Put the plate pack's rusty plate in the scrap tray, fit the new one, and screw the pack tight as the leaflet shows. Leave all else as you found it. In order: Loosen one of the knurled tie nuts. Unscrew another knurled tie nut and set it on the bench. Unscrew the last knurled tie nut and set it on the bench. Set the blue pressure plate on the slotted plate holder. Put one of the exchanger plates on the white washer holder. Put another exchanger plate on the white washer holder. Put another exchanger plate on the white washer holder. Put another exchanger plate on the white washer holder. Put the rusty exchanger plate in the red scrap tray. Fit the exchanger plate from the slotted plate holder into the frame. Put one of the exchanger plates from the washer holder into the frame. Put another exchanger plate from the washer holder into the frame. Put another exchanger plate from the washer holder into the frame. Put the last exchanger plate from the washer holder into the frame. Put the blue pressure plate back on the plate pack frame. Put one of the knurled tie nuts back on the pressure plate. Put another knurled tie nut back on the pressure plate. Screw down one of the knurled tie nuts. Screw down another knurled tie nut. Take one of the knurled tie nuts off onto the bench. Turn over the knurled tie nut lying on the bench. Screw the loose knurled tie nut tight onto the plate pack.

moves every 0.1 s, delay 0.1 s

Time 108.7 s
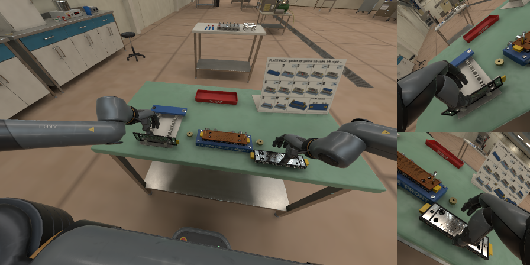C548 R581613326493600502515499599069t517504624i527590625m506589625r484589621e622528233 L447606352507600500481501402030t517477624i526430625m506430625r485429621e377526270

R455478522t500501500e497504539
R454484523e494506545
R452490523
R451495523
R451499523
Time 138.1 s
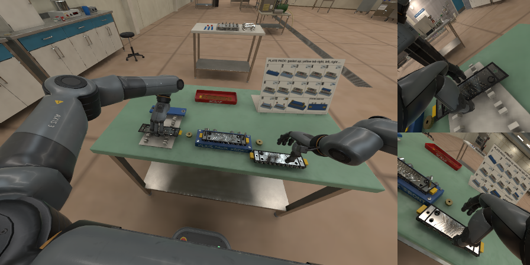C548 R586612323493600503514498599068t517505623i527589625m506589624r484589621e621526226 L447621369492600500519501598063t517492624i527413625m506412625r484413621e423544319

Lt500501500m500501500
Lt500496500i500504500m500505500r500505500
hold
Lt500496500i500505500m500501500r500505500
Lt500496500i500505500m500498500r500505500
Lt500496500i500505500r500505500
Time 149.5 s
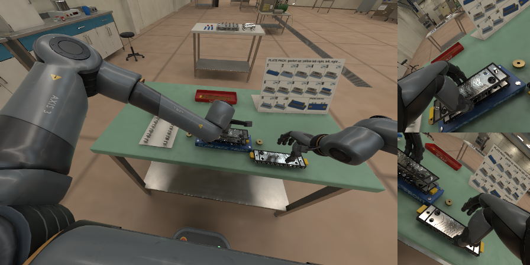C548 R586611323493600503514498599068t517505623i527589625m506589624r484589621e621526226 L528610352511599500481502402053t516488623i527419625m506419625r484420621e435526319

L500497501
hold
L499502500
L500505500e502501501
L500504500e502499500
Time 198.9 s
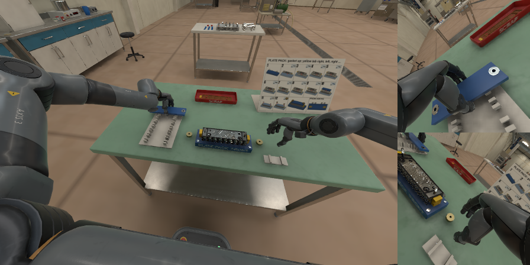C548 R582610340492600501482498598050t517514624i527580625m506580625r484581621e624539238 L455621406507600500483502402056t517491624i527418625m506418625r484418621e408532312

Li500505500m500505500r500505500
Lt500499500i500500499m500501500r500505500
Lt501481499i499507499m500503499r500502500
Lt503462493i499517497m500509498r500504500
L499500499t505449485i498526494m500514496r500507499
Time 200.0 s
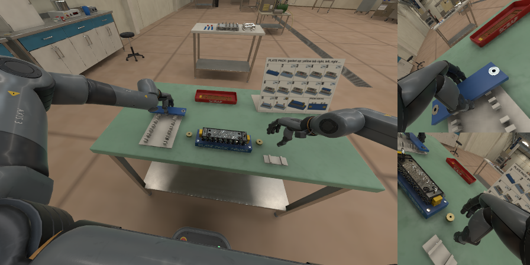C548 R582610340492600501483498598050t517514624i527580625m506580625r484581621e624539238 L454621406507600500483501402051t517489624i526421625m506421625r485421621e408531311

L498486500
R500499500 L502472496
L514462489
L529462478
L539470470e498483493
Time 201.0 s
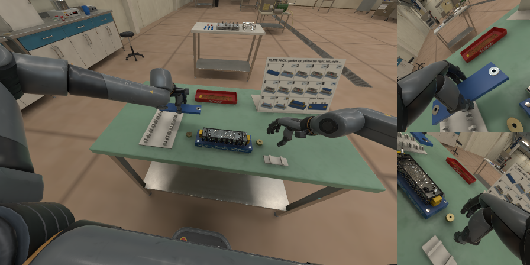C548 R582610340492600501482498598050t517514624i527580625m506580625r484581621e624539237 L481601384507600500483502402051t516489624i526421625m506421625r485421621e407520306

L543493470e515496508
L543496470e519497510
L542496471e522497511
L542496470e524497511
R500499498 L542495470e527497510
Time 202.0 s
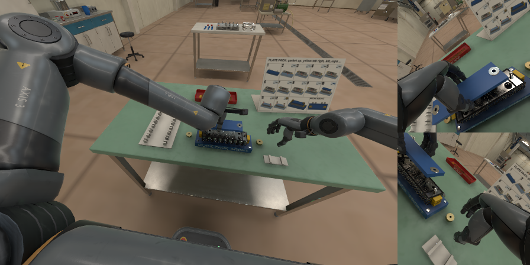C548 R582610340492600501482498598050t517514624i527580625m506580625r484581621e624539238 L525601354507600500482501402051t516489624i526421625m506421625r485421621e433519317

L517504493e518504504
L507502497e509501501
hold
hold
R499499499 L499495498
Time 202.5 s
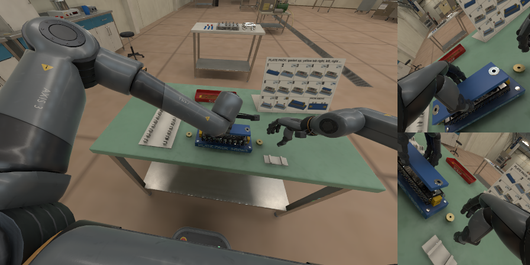C548 R582610339492600501482498598050t517514624i527580625m506580625r484581621e624539237 L530603352507600500482501402051t516489624i526421625m506421625r485421621e438520318

R500499499
hold
hold
hold
L498498499
L498500499
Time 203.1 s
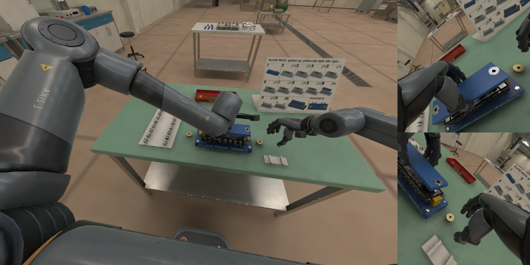C548 R582610340492600501482498598050t517514624i527580625m506580625r484581621e624539237 L530603352507600500482501402051t516489624i526421625m506421625r485421621e438520318

L498501499
L498499500
L499500500
L499500499
L500501498
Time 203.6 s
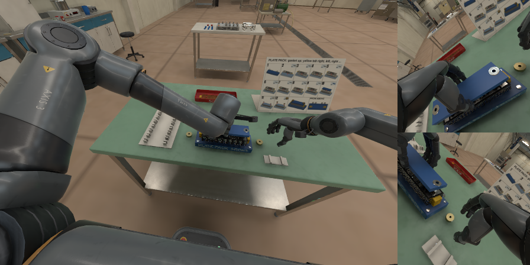C548 R582610340492600501482498598050t517514624i527580625m506580625r484581621e624539237 L529605352507600500482501402051t516489624i526421625m506421625r485421621e438521318

L500503498
hold
hold
hold
L499499499500500500500
L499496499
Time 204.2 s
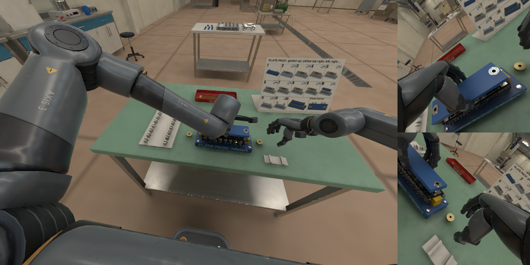C548 R582610340492600501482498598050t517514624i527580625m506580625r484581621e624539238 L529606353507600500482501402051t516489624i526421625m506421625r485421621e438522318

L500493499
L500490499
L500489499t507450483m500517496
hold
hold
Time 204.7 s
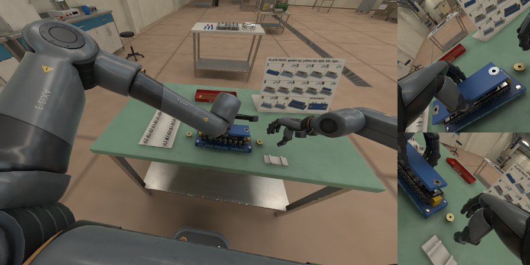C548 R582610340492600501482498598050t517514624i527580625m506580625r484581621e624539237 L529604352507600500482501402051t517489624i526421625m506421625r485421621e437521318

R499500499 L499495500
hold
L499496499
L501497499500501501500
L502499499
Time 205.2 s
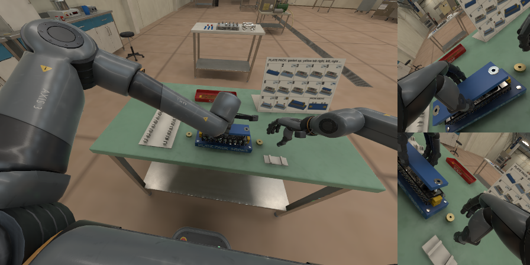C548 R582610340492600501483498598050t517514624i527580625m506580625r484581621e624539238 L529604352507600500482501402051t518489624i526421625m506421625r485422621e437521318

R501499499 L502498499500501501500
L501498499
L500499499
L500501499
L500501499e502502501
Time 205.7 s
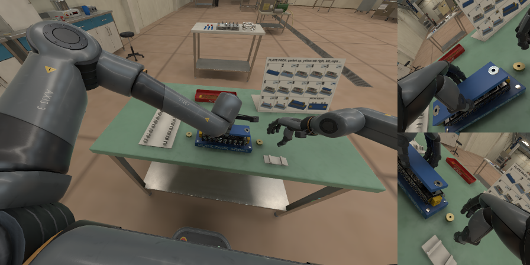C548 R582610340492600501482498598050t517514624i527580625m506580625r484581621e624539237 L530605352506600500481501402051t518489624i526421625m506421625r485422621e438522318

L500501499e502500500
Lt504450483r500508498e501499500
hold
hold
hold
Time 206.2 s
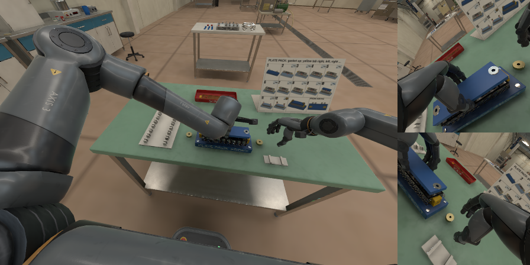C548 R582610340492600501482498598050t517514624i527580625m506580625r484581621e624539237 L530607352506600500481501402051t517489624i526421625m506421625r485422621e439523319

L499498499
L499500498
L499503498
L499504498e502501500
L499502499e502501500
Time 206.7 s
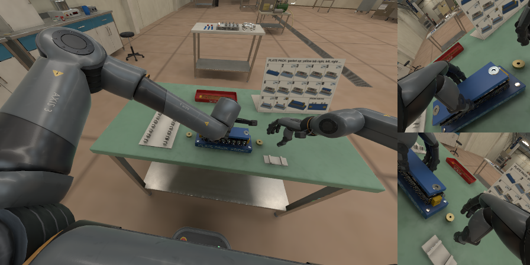C548 R582610340492600501482498598050t517514624i527580625m506580625r484581621e624539237 L530609352506600500481501402051t517489624i526421625m506421625r485422621e439524319

Le501500500
hold
hold
R490507506499499500500e500519511 L500499499
R483513514499500500500e499528520 L500505499t503461491i499522496m500513497r500505499
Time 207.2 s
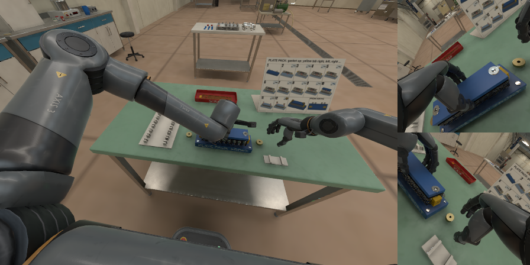C548 R582610340493600501482498598050t517514624i527580625m506580625r484581621e624542239 L530610352506600500481501402051t517489624i526421625m506421625r485422621e439524319

R480515518499502500500e497526523 Lt501486499i500507499m500504499r500502500e501503501
R482512517500503500500 Lt500501500i500499500m500499500r500499500
R489507509 Lt500501500
R496502502 Lt500501500i500498500m500498500r500498500
L499497499t500501500i500498500m500497500r500497500
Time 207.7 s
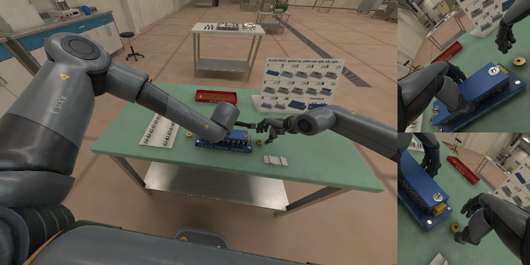C548 R574617347492600500485499599050t517514624i527580625m506580625r484581621e623551248 L530612352506600500481501402056t517492624i527419625m506420625r484420621e440525320

L499492499t500504499i501494500m500494500r499494500
L495481500500499499500t500507499i501489500m500490500r499490500e493486495
L489472502500500499500t500505500i501491500m500493500e485481492
L475478505500504499500t500501500i500497500m500497499r500496500e470486490
L462490509500509500500t500498500i500502500r500501500e458493488
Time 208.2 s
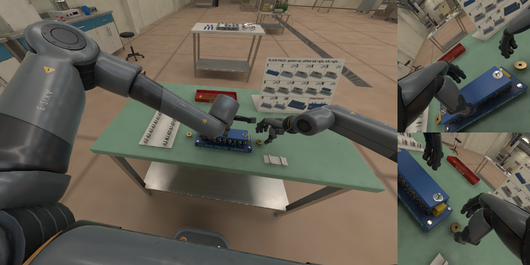C548 R573617347492600500485499599050t517514624i527580625m506580625r484581621e623551248 L526603353508600500480502402073t517498623i528409625m506410625r484410621e432519317

L453498512500511500500r500501500e453497485
L451500512499511500500e454498482
L453500511499511500500e457499479
L455501511500510500500t500496500i500502500m500503500r500503500e462500478
L460509509500509500500t500495500m500501500
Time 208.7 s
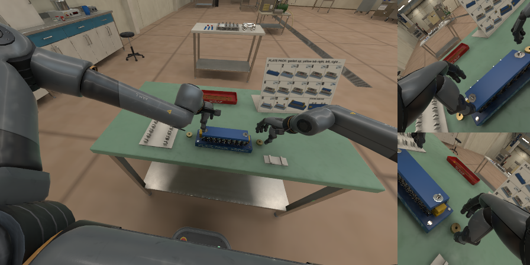C548 R574616347492600500485499599050t517514624i527580625m506580625r484581621e623551248 L502601359508600499461502408069t517496623i527411625m506411624r484411621e408518307

L465518508499508500500t500484500i499508500m500504500r500505500
L471530507499507500500t500496500i500504500m500504500r500504500
L477536504500505500500t500497500i500504500m500505500r500505500
L487525502i500503500m500505500r500504500
L496508500t500494500i500504500m500501500
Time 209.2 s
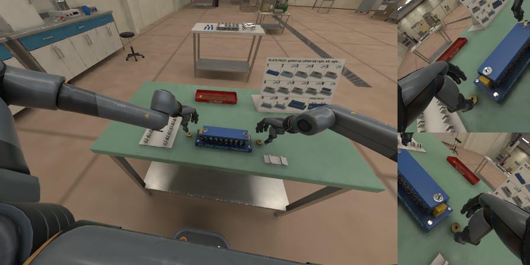C548 R574616347492600500485499599050t517514624i527580625m506580625r484581621e623551248 L486615363507600497450501413053t517487623i527417625m506416624r484418621e400526304

Lt501479497i499511499m500505499
Lt500498500i500502500m500501500
Lt500507500i500498500m500501500
hold
R500500500 L500500501
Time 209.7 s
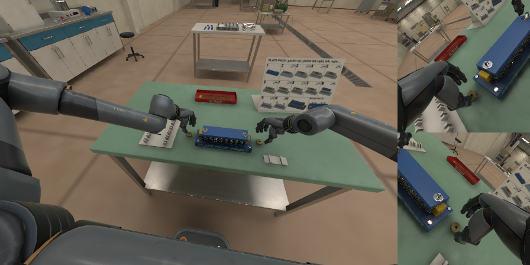C548 R573616347492600500485499599050t517514624i527580625m506580625r484581621e623551248 L486615363507600498450502413046t517483623i526422625m506420624r484419621e399526304

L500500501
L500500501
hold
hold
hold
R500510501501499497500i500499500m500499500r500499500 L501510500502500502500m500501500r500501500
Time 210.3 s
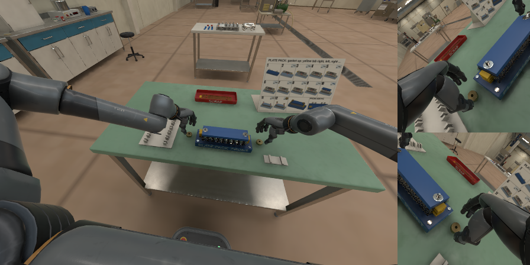C548 R574616347492600500485499599050t517514624i527580625m506580625r484581621e623551248 L486615363507600498450502413050t517486623i527421625m506420624r484419621e400526304

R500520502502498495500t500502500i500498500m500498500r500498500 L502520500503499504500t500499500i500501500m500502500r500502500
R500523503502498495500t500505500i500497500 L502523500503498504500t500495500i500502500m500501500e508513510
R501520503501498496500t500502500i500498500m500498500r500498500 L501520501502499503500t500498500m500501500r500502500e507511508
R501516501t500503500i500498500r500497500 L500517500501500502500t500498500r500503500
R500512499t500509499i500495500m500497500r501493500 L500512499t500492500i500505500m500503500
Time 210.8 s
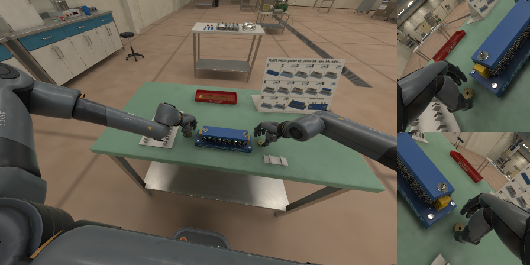C548 R574626349499600502481498598045t517516624i526577625m506578625r485578621e622555250 L486625364501600502451502413045t517483623i526422625m506421624r485422621e403532308

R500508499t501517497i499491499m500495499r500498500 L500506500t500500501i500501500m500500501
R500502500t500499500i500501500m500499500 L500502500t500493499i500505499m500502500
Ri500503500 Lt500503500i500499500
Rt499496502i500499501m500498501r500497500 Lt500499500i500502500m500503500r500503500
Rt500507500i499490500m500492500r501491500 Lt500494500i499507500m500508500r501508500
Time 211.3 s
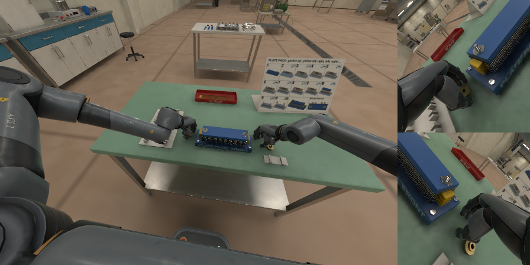C548 R574629348499600502481498598038t517520623i526575624m506576624r485576621e622556251 L486627364501600502451502413039t517480623i526426624m506424624r485424621e403534308

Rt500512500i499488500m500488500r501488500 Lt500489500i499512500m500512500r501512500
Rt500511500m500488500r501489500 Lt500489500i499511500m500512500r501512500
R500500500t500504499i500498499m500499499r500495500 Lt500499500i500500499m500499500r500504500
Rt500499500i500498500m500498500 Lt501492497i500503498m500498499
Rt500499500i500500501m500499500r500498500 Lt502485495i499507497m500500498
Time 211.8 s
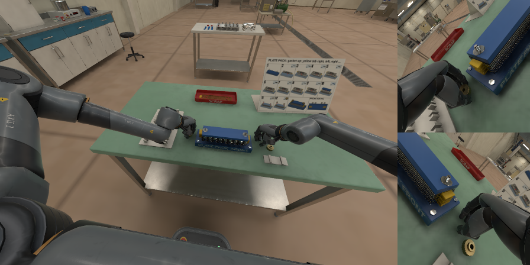C548 R574629348499600502481498598015t517532623i525563624m506564624r486562621e622556251 L486627364501600502451502413026t517475624i525432625m506432625r486436621e403534308

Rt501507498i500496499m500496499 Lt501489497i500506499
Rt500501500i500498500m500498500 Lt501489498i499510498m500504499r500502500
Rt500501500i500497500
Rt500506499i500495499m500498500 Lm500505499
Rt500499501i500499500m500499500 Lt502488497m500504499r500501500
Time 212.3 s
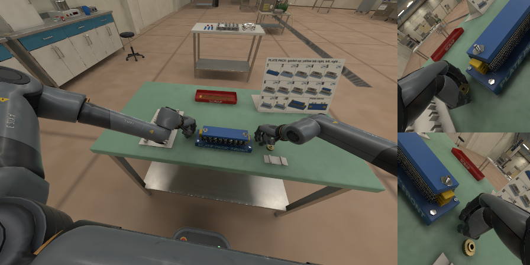C548 R574629348499600502481498598010t517534623i525560625m506561625r486560621e622556251 L486627364501600502451502413024t516472623i525432624m506432624r486437621e403534308

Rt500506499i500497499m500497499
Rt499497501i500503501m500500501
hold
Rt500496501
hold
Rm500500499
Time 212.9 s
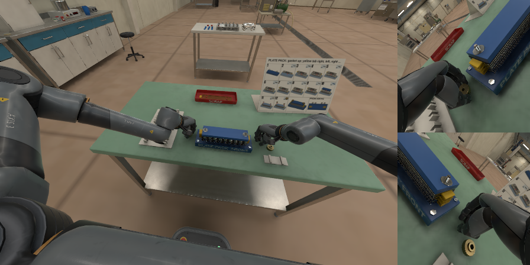C548 R574629348499600502481498598010t517533624i525560625m506560624r486560621e622556251 L486627364501600502451502413023t516472623i525432624m506433624r486438621e403534308

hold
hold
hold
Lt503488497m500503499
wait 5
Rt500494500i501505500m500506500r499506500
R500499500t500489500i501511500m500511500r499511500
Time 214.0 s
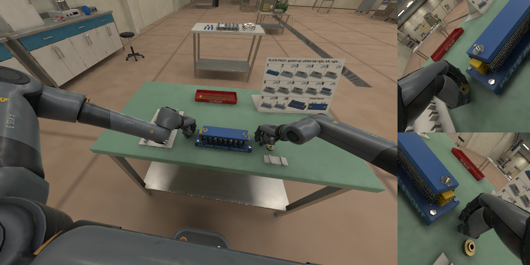C548 R574629348499600502481498598010t517533624i525560625m506560624r486560621e622556251 L486627364501600502451502413024t517473623i525432625m506433624r486438621e403534308

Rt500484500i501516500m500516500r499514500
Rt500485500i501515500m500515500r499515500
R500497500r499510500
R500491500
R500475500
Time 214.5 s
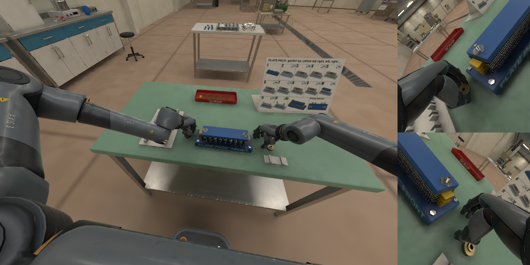C548 R574628348499600502481498598048t517515624i526579625m506580624r484580621e622555250 L486627364501600502451502413024t517473623i525432625m506433624r486438621e403534308

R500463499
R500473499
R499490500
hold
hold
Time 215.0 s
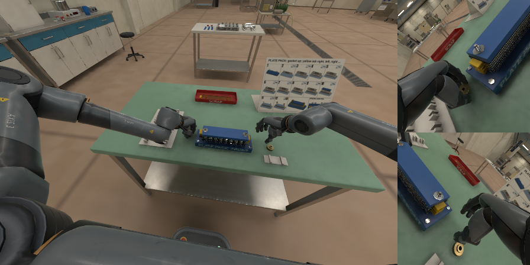C548 R574616349500600502481498598050t517514624i527580625m506580624r484580621e623551249 L486627364501600502451502413024t517473623i525432625m506433624r486438621e403534309

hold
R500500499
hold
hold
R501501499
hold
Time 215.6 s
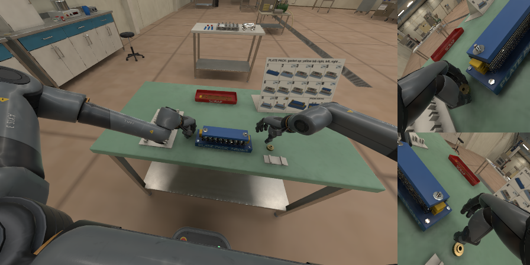C548 R574617348499600502481498598050t517514624i527580625m506580624r484580621e623550249 L486627364501600502451502413024t517473623i525432625m506433624r486438621e403534308

R500500500
hold
R508500495
R524500485
R531503480m500499500r500499500
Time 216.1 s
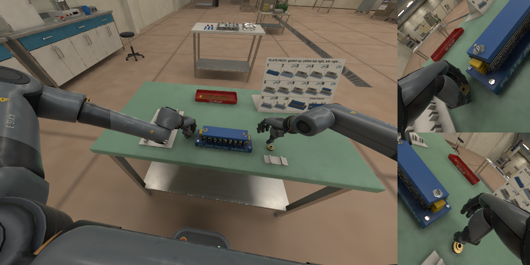C548 R579617345500600502481498598050t517514624i527580625m506580624r484580621e624548245 L486627363501600502451502413024t517473623i525432625m506433624r486438621e403534308

R525510484
R514518491t500501500i500498500m500498500r500498500
R505523497r500499500
R500523501i500499500m500500501r500497500
R499518501t500506500i500497500m500499500
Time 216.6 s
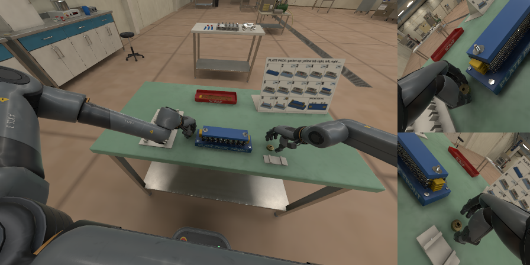C548 R586626341499600502481498598048t517514624i526578625m506579625r485578621e624549240 L486627364501600502451502413024t517473623i525432625m506433624r486438621e403534308

R500511500t500502500m500498500
Rt500505500i500497500
R500501499t501511498i499493499m500495499
Rt500502500i500497500m500498500r500497500
Rt500504500i499493500m500493500r501492500
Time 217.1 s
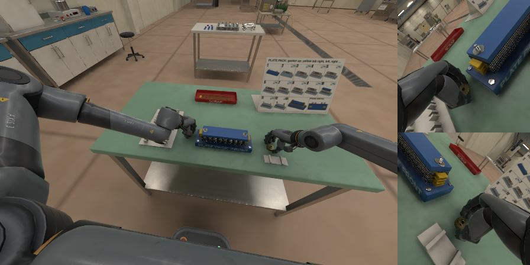C548 R586629341499600502481498598033t518524623i526572624m506575624r485576621e624550241 L486627364501600502451502413024t517473623i525432625m506433624r486438621e403534308

Rt499507501i499490501m500489501r501488500
Rt500510500i499489500m500488500r501488500
Rt500502500i500498499m500496500r500494500
Rt501506498i500496498m500503499
Rt502514496i499492497m500502499 Lm500502500
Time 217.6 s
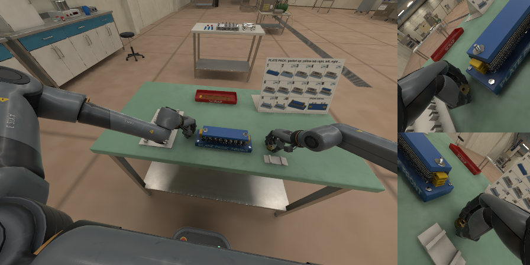C548 R586629341499600502481498598025t516525624i525567625m506566625r486563621e624550241 L486627364501600502451502413024t517473623i525432625m506433624r486438621e403534308

Rt502519494i499488496m500498498
Rt502516495m500497499
Rt503517495i499484496m500495499r500497500
hold
Rt504517495
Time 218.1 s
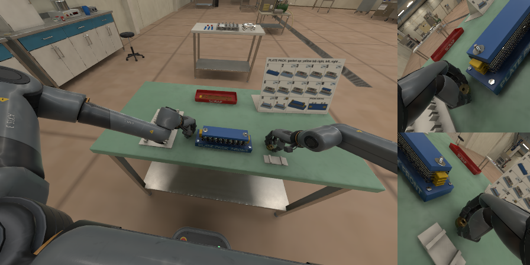C548 R586629341499600502481498598022t515528623i525567625m506565624r486561621e624550241 L486627364501600502451502413024t517472623i525432625m506433625r486438621e403534308

hold
hold
hold
hold
R500499501
hold
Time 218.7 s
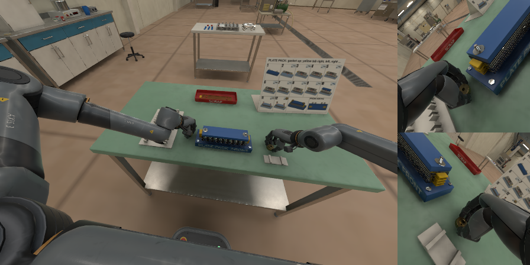C548 R586629341499600502481498598022t516528623i525567625m506565624r486560621e624550241 L486627364501600502451502413024t517472623i525432625m506433625r486438621e403534308

hold
R500500500
Rt505518495m500497499
R500493500 L501493500
R498481500 L501480499
R494467500 L503466499
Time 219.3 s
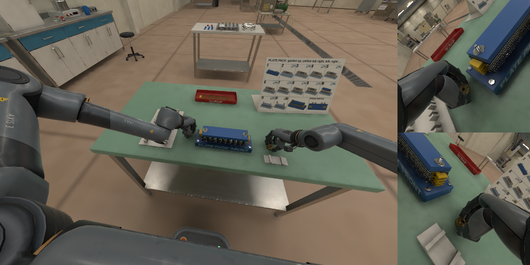C548 R586627341499600502481498598022t517528623i525567625m506565624r486560621e624549240 L486625363501600502451502413024t517472623i525432625m506433625r486438621e402531307

R489456500 L506456497t502487496i499510497m500503499e501470492
R484454501 L511454495t502485496i499511497
R480458503 L516458493t502483495i499512497m500504499
R473470504 L525470490i499513497
R462483506500500500500 L535484486t503483495
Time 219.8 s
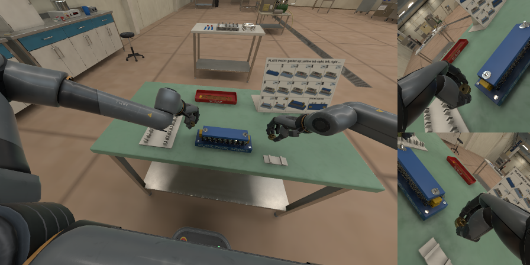C548 R578605343500600502481498598022t517528623i525567625m506565624r486560621e624543242 L492604361502600502451503413023t517472623i525432625m506433625r486438621e404519305

R455493507 L536497485e526497515
R452497508 L528505489e522500513
R458501506e490511531 L516506495
R469505504 L506503498
R482505502
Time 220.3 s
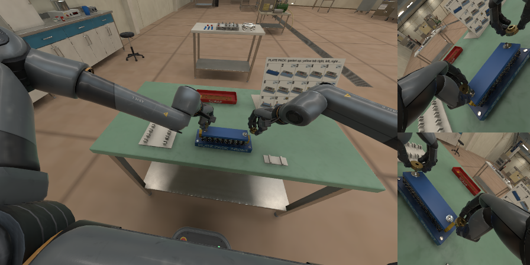C548 R555603346500600502482498598022t517528623i525567625m506565624r486560621e620549257 L506603355501600502451502413023t517472623i525432625m506433625r486438621e413518310

R493503500
hold
hold
hold
R500500501 L498501500
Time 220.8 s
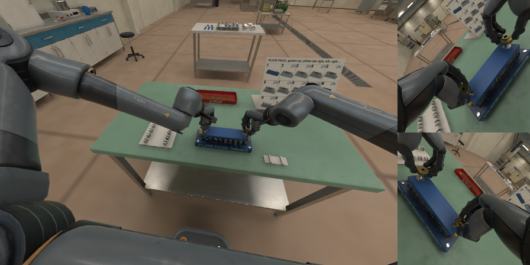C548 R552605347499600502482498598022t517528623i525567625m506565624r486560621e619550259 L506603355501600502451502413023t517472623i525432625m506433625r486438621e413519310

R501501502 L498503500
R501503501 L499504500
R501505500 L500504500
R500505500 L500505500
R500505500 L500505500
